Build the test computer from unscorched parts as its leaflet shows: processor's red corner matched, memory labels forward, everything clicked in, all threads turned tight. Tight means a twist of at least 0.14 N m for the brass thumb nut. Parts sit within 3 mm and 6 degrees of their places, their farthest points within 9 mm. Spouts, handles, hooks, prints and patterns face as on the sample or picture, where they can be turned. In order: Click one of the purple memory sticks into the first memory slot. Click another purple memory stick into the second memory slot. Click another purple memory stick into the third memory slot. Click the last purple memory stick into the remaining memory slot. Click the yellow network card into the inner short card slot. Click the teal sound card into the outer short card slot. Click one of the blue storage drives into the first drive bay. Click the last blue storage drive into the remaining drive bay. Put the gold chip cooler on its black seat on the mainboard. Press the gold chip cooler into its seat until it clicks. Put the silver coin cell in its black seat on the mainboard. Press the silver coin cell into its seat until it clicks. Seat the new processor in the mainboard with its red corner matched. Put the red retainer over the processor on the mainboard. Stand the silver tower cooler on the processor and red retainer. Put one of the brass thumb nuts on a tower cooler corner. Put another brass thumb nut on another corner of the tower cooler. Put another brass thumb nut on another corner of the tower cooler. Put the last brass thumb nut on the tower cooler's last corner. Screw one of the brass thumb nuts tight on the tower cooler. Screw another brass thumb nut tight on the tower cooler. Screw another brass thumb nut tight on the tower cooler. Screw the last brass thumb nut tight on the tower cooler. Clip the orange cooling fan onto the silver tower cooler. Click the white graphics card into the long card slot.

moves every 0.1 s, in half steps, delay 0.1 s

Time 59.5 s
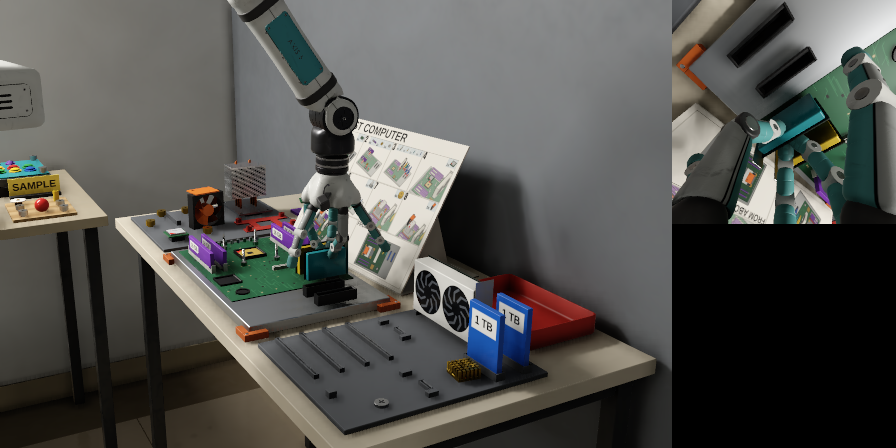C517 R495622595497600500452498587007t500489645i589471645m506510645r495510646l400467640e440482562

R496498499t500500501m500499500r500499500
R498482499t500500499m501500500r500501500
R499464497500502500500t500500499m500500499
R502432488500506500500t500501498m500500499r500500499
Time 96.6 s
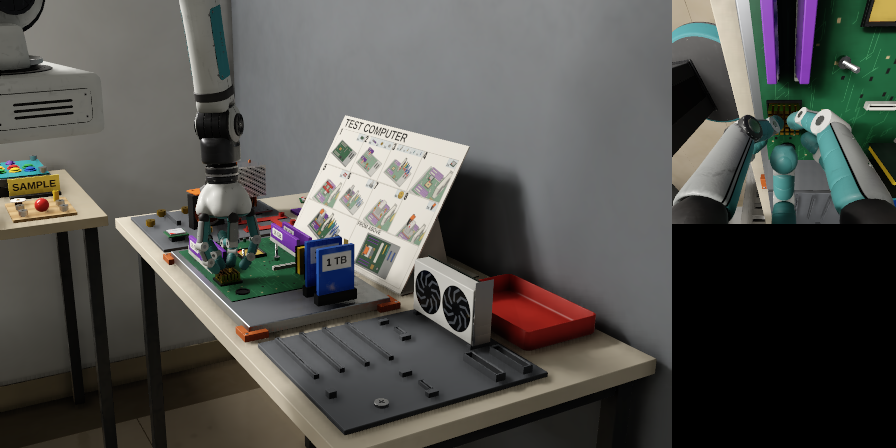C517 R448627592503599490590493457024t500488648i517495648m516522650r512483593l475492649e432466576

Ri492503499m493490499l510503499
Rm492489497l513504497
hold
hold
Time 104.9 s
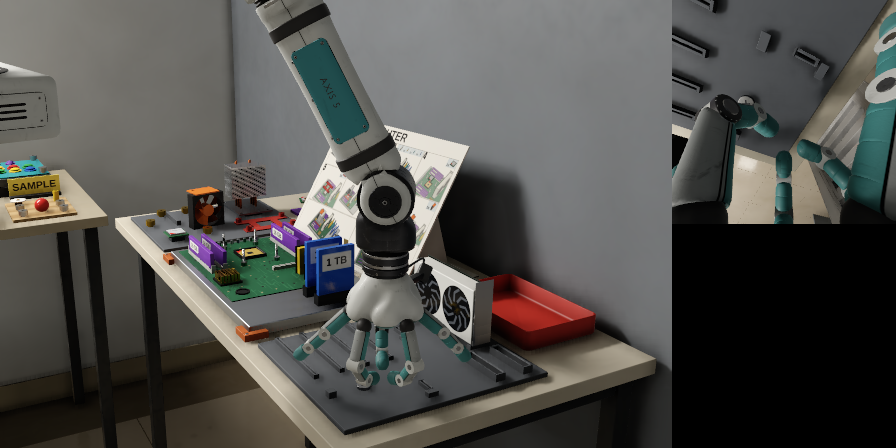C517 R515629487500600500500500400029t500478633i613463629m513518632r487518633l387463629e460481493

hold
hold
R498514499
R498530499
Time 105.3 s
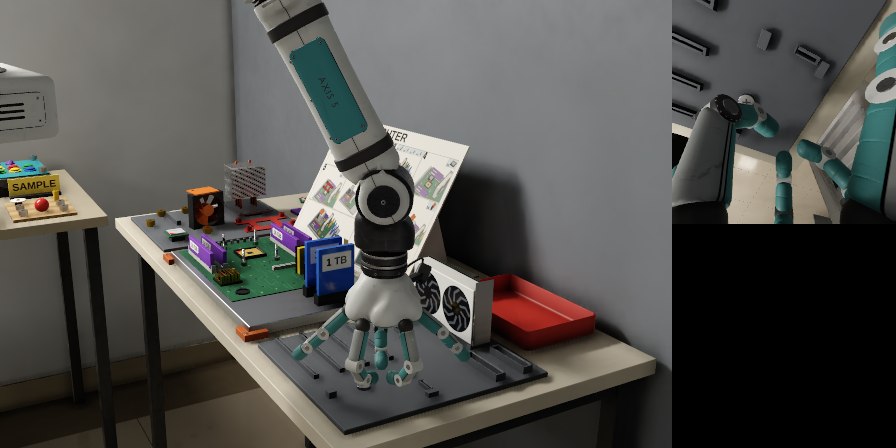C517 R515630487500600500500500400029t500478633i613463629m513518632r487518633l387463629e460482493

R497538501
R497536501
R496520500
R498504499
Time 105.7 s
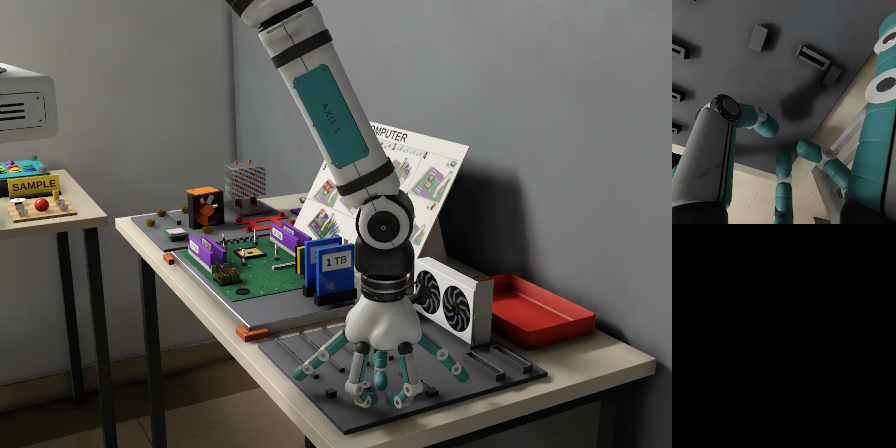C517 R515638487500600500500500400029t500478633i613463629m513518632r487518633l387463629e461489493

hold
hold
R495484502
R493470508500498500500
R488454521500496500500
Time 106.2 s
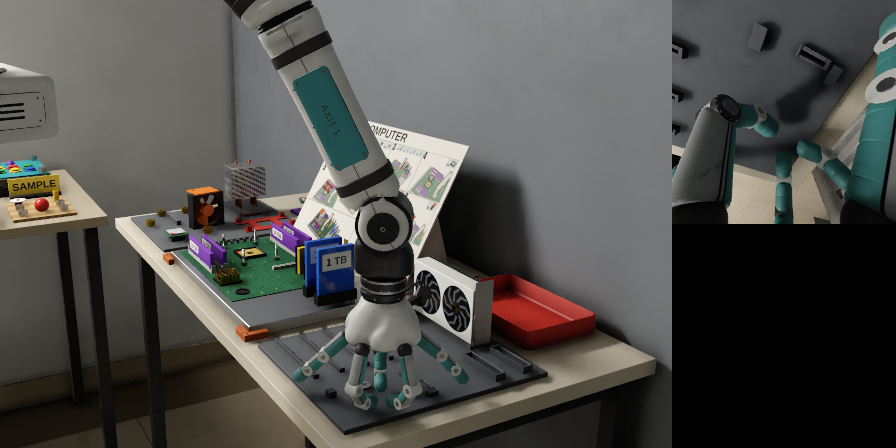C517 R515637487500600500500500400029t500478633i613463629m513518632r487518633l387463629e461487493

R482446534500496500500
R476456544500494500500
R474480546500494500500
R482520534502496501500
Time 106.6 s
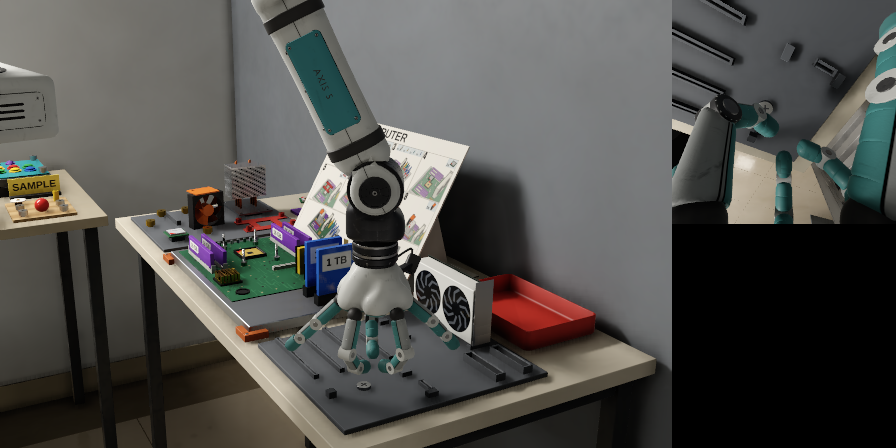C517 R511627495500600500504500400029t500478633i613463629m513518632r487518633l387463629e458476499

R492552516502498501500
R496552505500498500500
R497534501
R497516501
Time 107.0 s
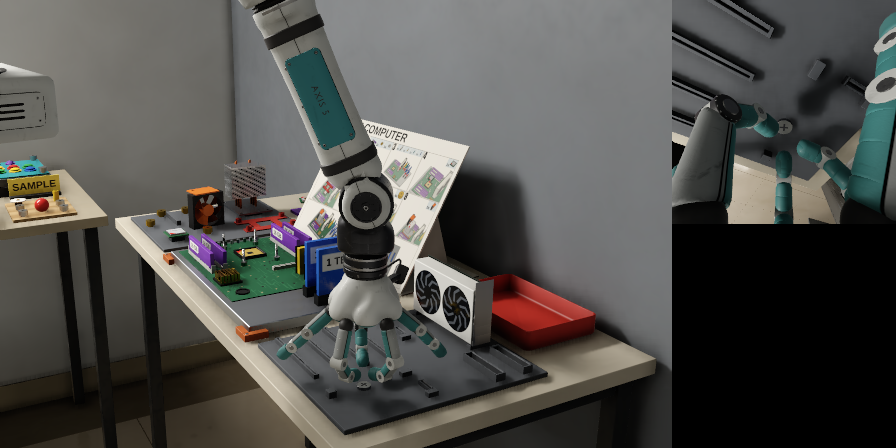C517 R509635499500600500505500400029t500478633i613463629m513518632r487518633l387463629e460483500

hold
hold
R498502499500502500500
R500508500
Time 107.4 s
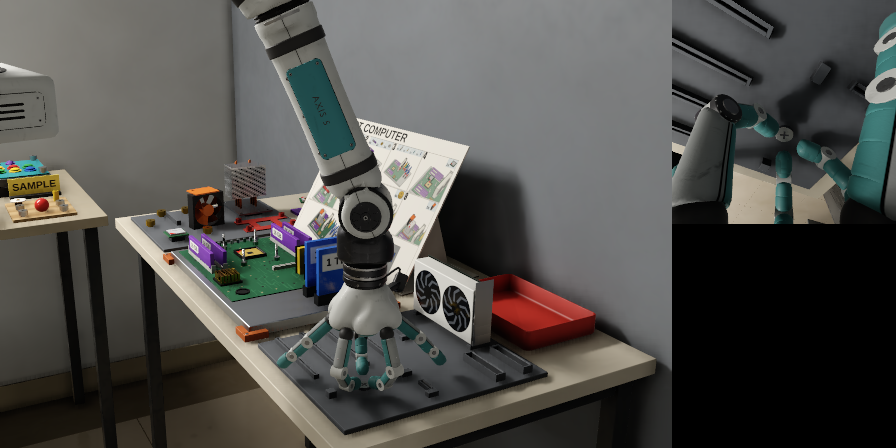C517 R509638499500600500505500400029t500478633i613463629m513518632r487518633l387463629e461485500

R499512502
R497512501
R498506499
hold
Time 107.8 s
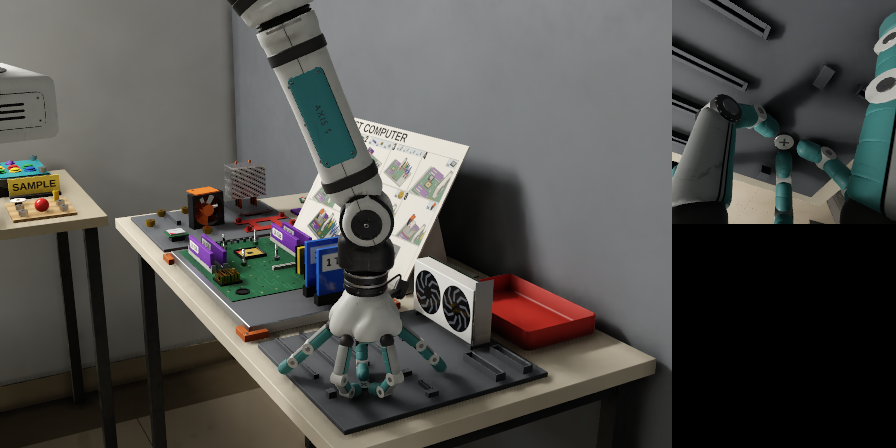C517 R510640499500600500505500400029t500478632i613463629m513518632r487518633l387463629e461487500

hold
Rt500501500m499499500r501499500
Rt500505500m497496500r503496500
hold
Rt500504500m497496500r503496500
Rt500504500m497496500r503496500
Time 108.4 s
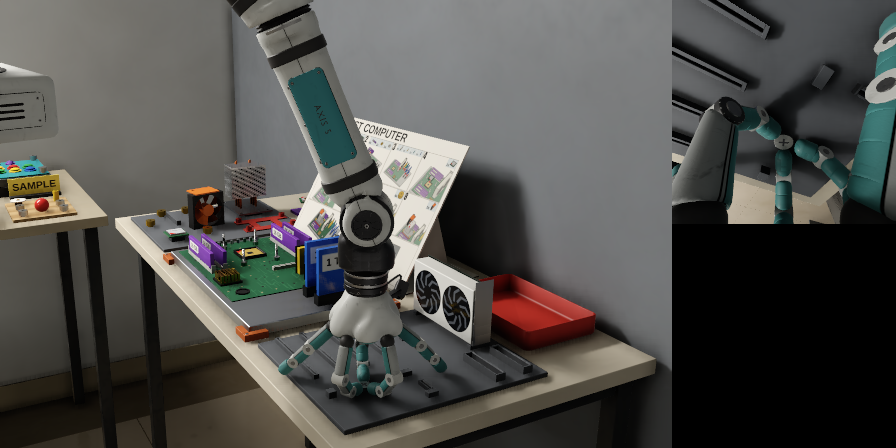C517 R510640499500600500505500400021t500482632i613463629m511515632r489515632l387463629e461488500

Rt500504500m497496500r503496500
Rt500499500m500500501r501500500
Rt500501498i499500501m499499498r501499498
Rt500503497i496501504m499498497r502498497l503501502
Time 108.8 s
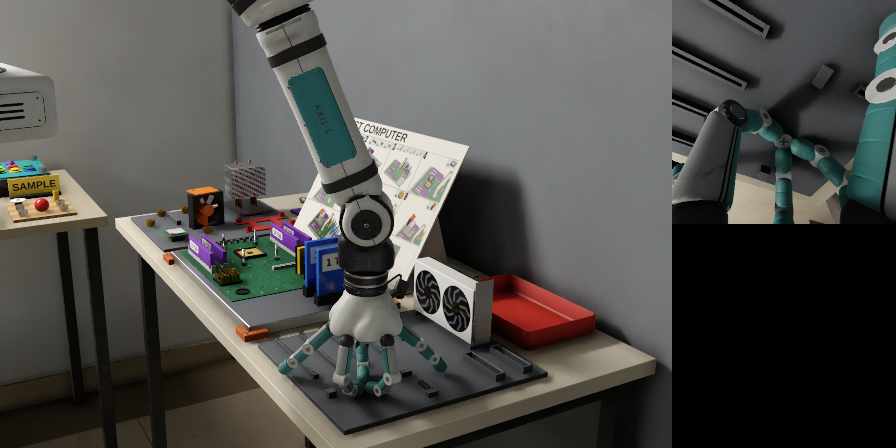C517 R510640499500600500505500400016t500484633i613463629m509512633r491513633l387463629e461487500

Ri495502505r502498498l504501504
R497498501i494502505m499498499l505502504
R497492501t500503499l506502505
R498486499i496501503r501498499
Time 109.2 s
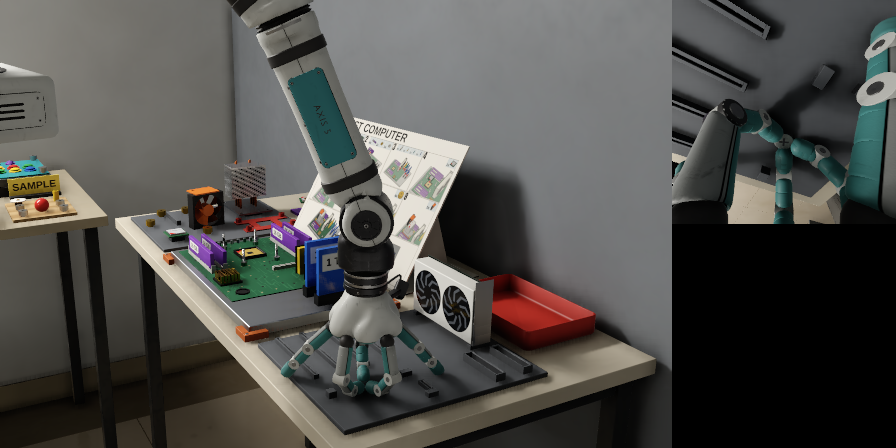C517 R510640499500600500505500400015t500485632i607465634m509512632r491512632l393465634e461487500

R498482499i495502504m498498499l505502504
R500478500t500503498i494502504m498497498r501497498l504501503
R498470499t500504497i494502504m497497497r502497498l504501503
R497458501i494502504m497497498r503497498l504501503
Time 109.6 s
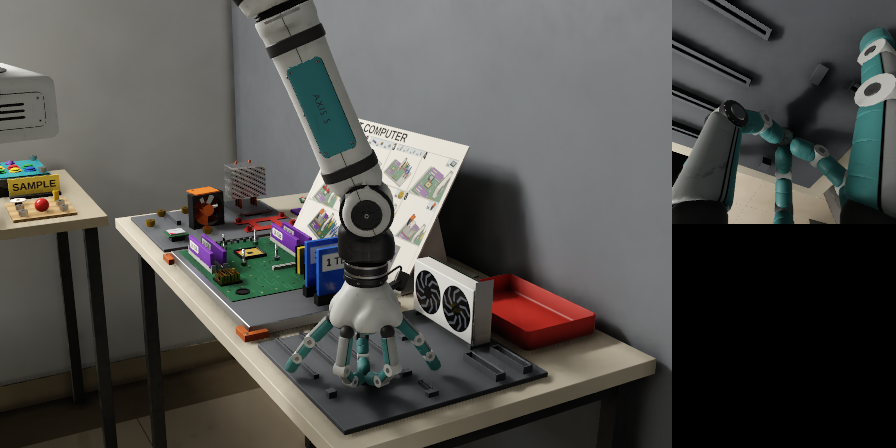C517 R510636499500600500505500400011t500487631i602467638m508511631r491511631l398467638e461485500

R497432503t500503499i493502504m498498499r502498499l504501503
R492412510500498500500t500498503i514496489m501502502r499502502l488496490
R479406526500490500500t500501503m499499502r501499502
R465414546500480500500t500502502m498498502r502498502
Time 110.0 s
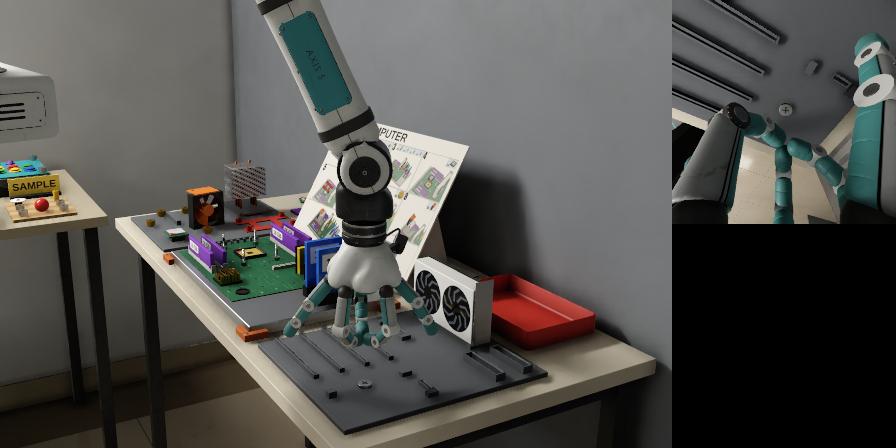C517 R508618502500600500508500400009t500489632i608465633m507510632r492510632l392465633e455468502

R450438573500468500500t500504501i505498496
R445466580500466500500t500504500m497496500r503496500
R467488545t500505500m496495501r504496500
R492496510501496503500m495495502r505495501
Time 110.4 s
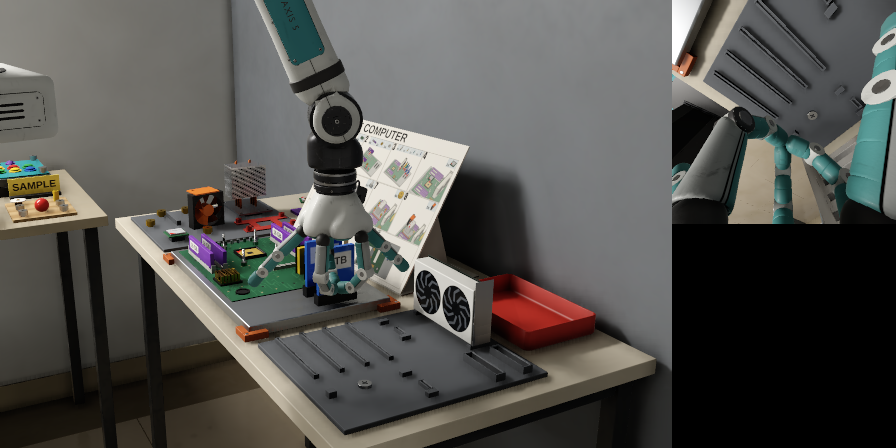C517 R499609515501600500528499404002t500493632i613463629m506507634r493507634l388463630e449458510

Rt500502498i499500501m497498497r503498497
R499500497t500504497i497501503m496497495r504497495l504501504
R498500499i496501504m496497496r504497496l506502505
R499500497i496501504
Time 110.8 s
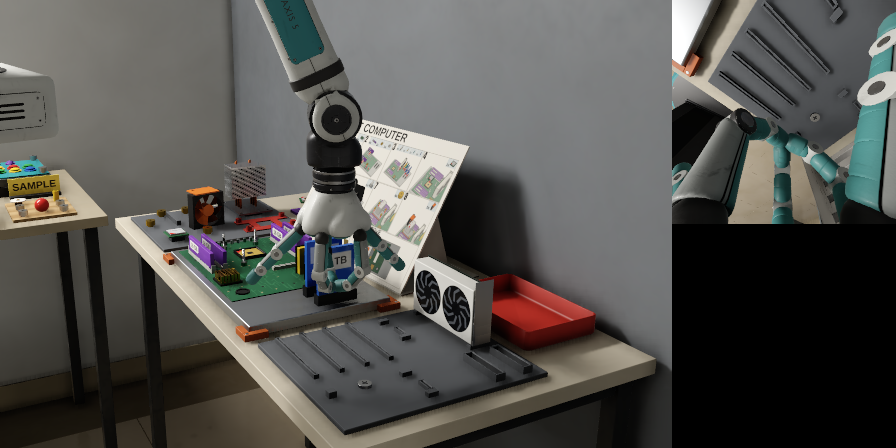C517 R499609515500600500528500404000t500494633i611464631m506505634r493506634l391464632e449457510

R504508489500502500500t500498499i499501501m498501498r502501498l501501501
R512520479500504500500t500490500i502500498m503508498r497507498l496499497
R524534466500506500500t500485500i504499496m507512498r494511498l494498495
R533548455501508498500t500487500i504498496r494510499
